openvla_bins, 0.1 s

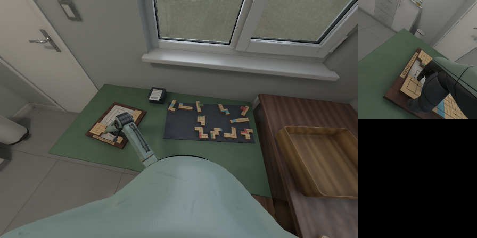R -409 120 823, 0 58 81, -94 -29 20, 42, tips 19 14 149, 20 97 150, 8 53 86, -13 49 76. Base. Camera 781, 0 -57 -82

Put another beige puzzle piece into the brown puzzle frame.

128 128 128 128 128 128 91 128 128 128 128 128 128 128 128 128 128 128 128 128 128 128
